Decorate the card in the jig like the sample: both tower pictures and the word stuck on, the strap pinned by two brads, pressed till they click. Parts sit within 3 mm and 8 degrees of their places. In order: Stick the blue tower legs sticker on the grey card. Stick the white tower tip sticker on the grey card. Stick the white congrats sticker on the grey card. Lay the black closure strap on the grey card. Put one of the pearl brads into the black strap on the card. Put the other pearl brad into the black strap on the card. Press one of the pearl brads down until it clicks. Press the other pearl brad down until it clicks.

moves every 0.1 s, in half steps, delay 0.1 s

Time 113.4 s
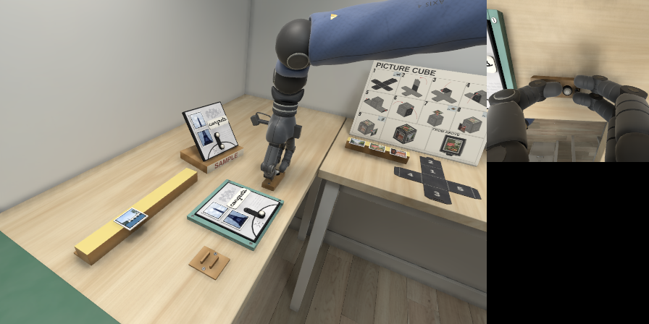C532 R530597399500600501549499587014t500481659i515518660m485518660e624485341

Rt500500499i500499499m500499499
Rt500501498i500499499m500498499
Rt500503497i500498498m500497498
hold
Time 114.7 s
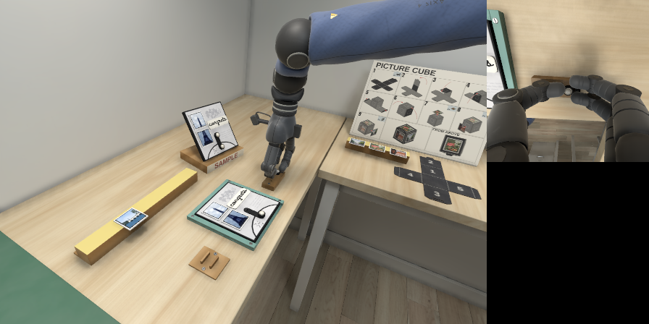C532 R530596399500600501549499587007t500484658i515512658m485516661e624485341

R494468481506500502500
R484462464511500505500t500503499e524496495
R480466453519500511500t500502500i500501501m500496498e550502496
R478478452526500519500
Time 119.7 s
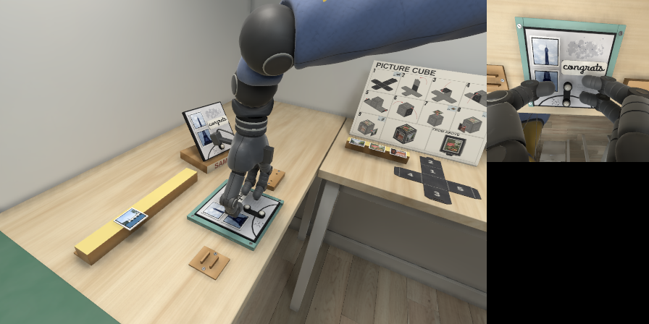C532 R508592359501600501549498587046t500465662i515535665m485534665e614479337

R505474504i500508509m500509509
R507474507i500505504
R512478511
R513482512
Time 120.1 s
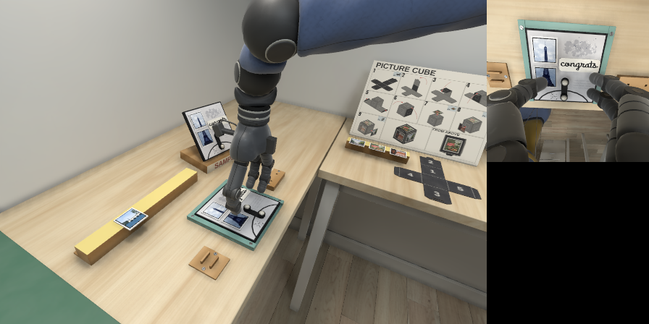C532 R509587361501600501549498587072t500452677i515547678m485547678e615477335

R514486515t500499500
R514490518
R516494519500500500500
R517498517
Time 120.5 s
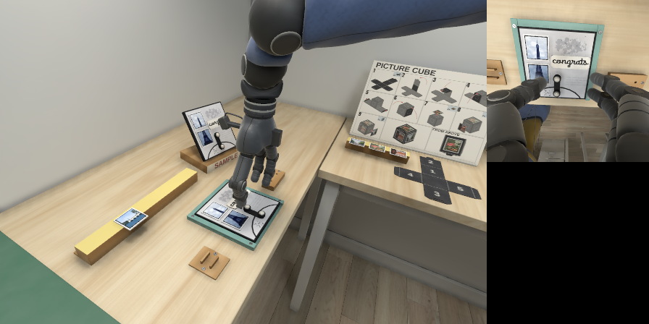C532 R512586365501600501549498587074t500451677i515548678m485547678e617476334

R517504517
R516508516
R512512511
R508512506
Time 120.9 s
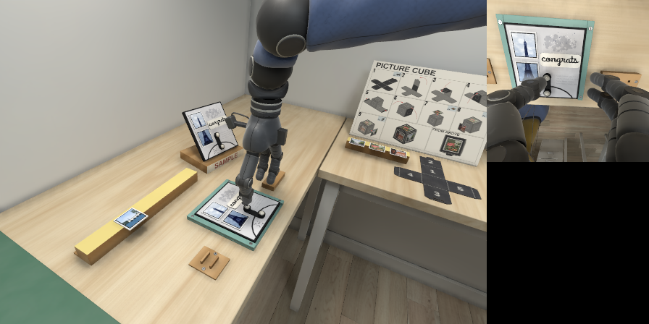C532 R515587369501600501549499587074t500451677i515548678m485547678e619477335

R504510501
R503506500
R501506498
R501510498
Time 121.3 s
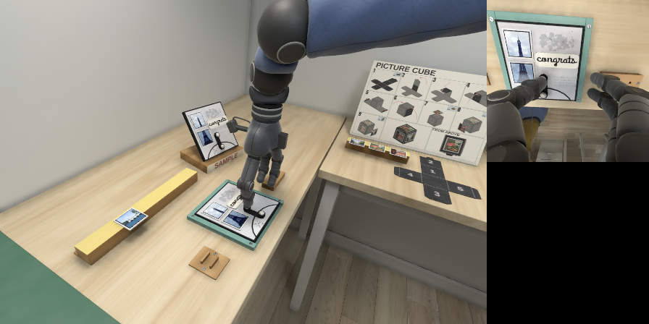C532 R516590369501600501549499587074t500451677i515548678m485547678e620478336

R501516498
R501522498
R503526500
R503530500
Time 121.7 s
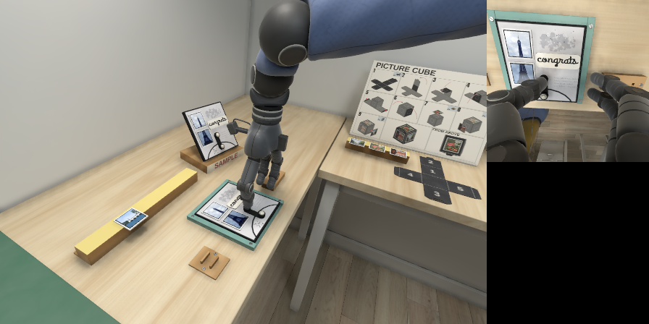C532 R516591369500600500549500587073t500452676i515548678m485547678e620480337

Rt500498501
Rt500498502
Rt500497502
R503524500t500497503
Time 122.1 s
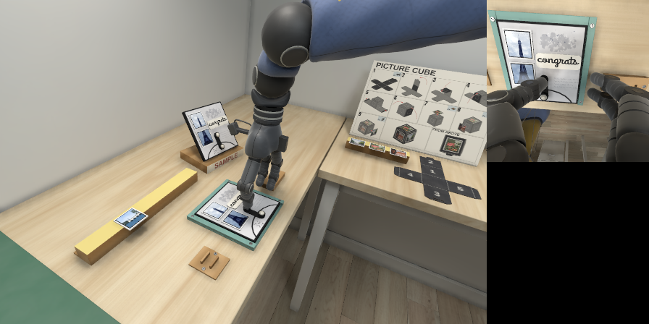C532 R516591369498600498549503587072t500452675i515548678m485547678e621481339

R503520500
R503504500
R504486498t500497503
R507478493
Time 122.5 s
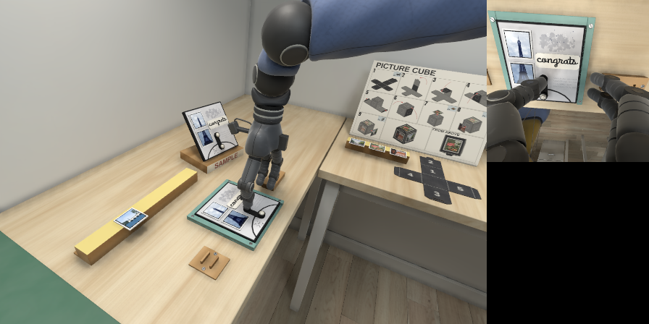C532 R516591369499600498549502587074t500451677i515548678m485547678e621481338

R514476488
R523480485t500501499e517498497
R529488484e525504503
R530498482t500502498
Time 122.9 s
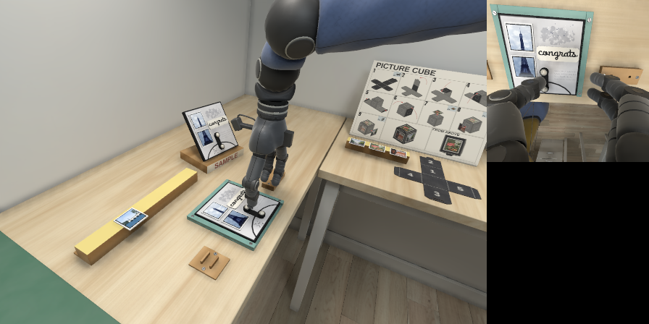C532 R519587367501600501549499587075t500450678i515548678m485547678e623478335

R527504483
R519508487
R510508493
R504510495
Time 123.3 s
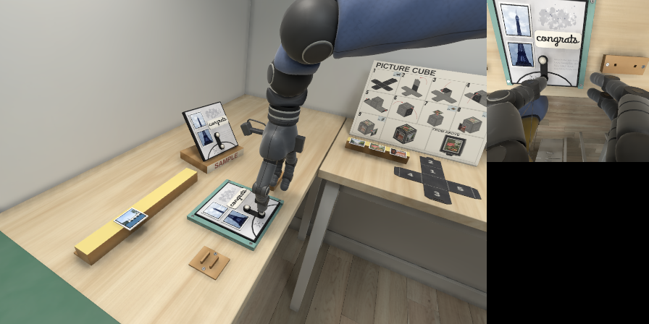C532 R524589365501600501549498587073t500451676i515548678m485547678e628479335

R502512497
R501516498
R503522500
R503526500t500499501
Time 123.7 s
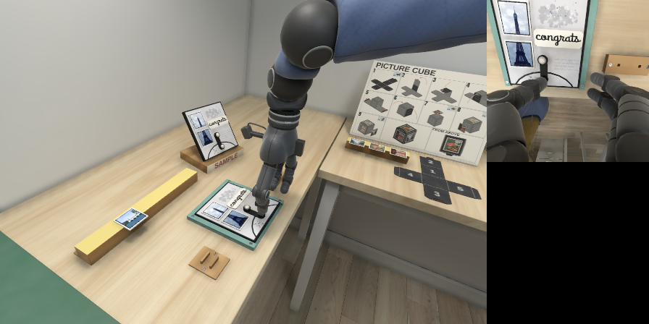C532 R524591364500600500549500587073t500452676i515548678m485547678e629480337

R503528500t500498502
R503526500
R503526500505500496500
Rt500497503
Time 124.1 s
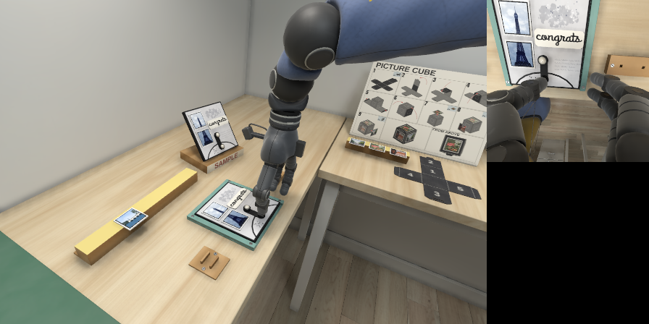C532 R524591364498600498549502587072t500453675i515548678m485547678e630482338

hold
R503520500t500496503
R503506500
R503488500t500492502i500503500m500503500
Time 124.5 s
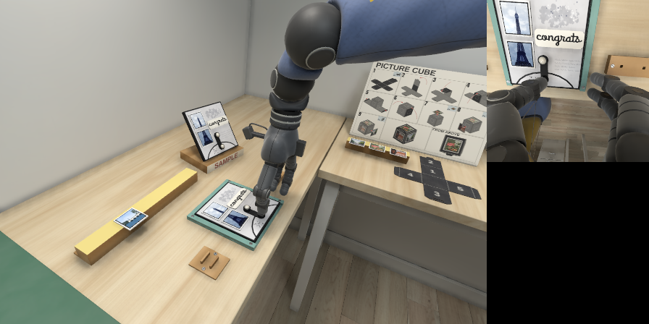C532 R524591365498600497549504587073t500452676i515548678m485547678e631483339

R509468501511500498500t500487502i500508500m500508500
R518450503513500507500t500486501
R530438509514500515500t500494499e573484471
R538438515515500521500t500502498e594496472
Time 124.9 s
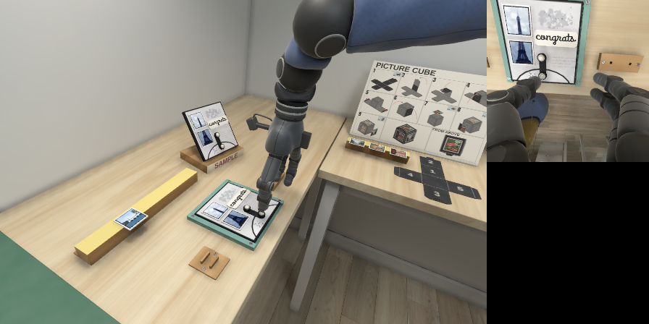C532 R526585366496600503549500587092t500439678i515554678m485554678e634480335

R542446520514500522500e604514482
R542456520512500524500e604520479
R542462523512500524500t500501500e599506463
R546466521514500522500e601512462
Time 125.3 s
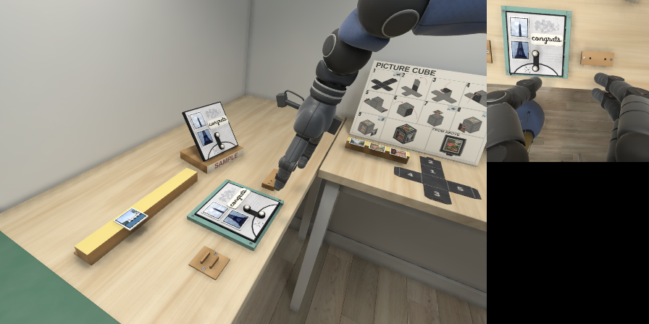C532 R535575371479597512549499587090t500443677i515555678m485555678e655480329

R548470522515500523500e605536474
R544482522514500522500e601564496
R539492518509500519500e587584516
R527498514506500512500e562572520
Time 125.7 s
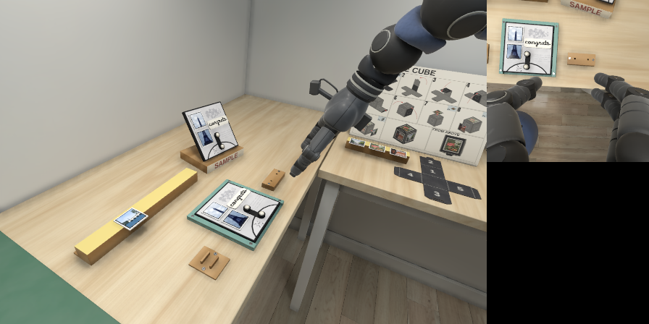C532 R544570376464591522549499587090t500443677i515555678m485555678e676486322

R519500508504500508500
R509500501
hold
hold
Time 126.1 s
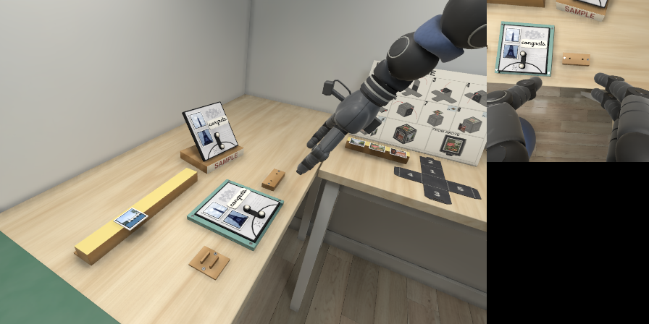C532 R547570378460588523549499587090t500443677i515555678m485555678e686496323

hold
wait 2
R500498500
hold
R498498499
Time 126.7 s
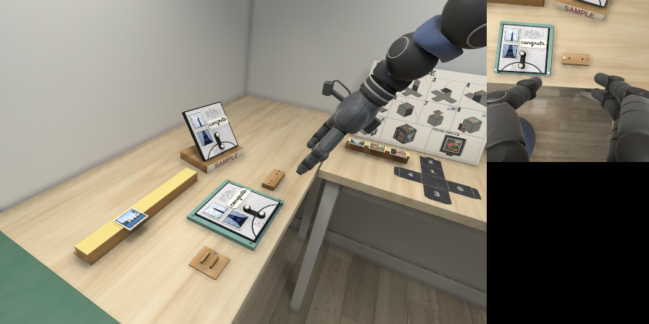C532 R547570378460589523549499587090t500443677i515555678m485555678e686496323

hold
hold
hold
hold
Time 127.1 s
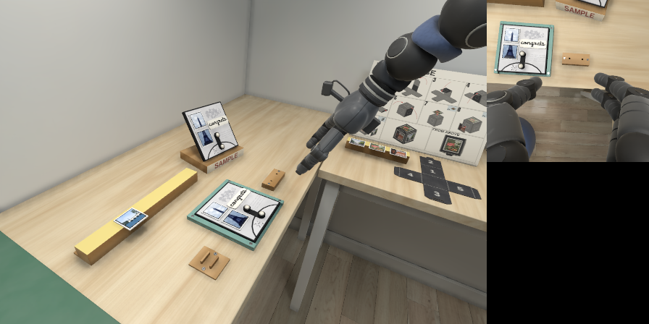C532 R547570378460589523549499587090t500443677i515555678m485555678e685496324

hold
hold
hold
hold
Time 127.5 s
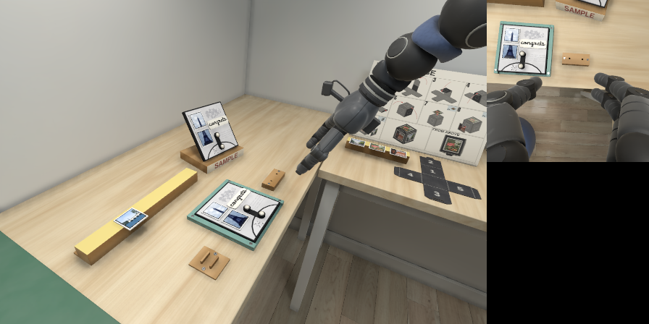C532 R547570378460589523549499587090t500443677i515555678m485555678e685496324

hold
hold
hold
hold
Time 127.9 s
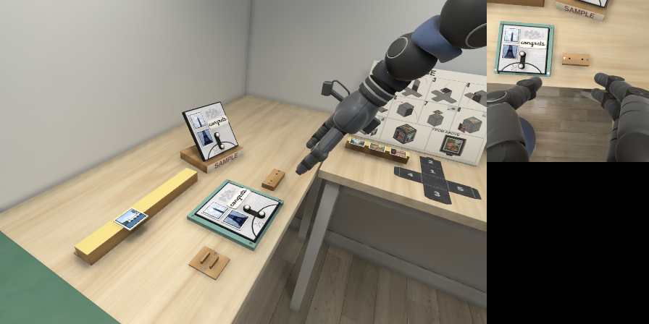C532 R547570378460589523549499587090t500443677i515555678m485555678e685496324

done
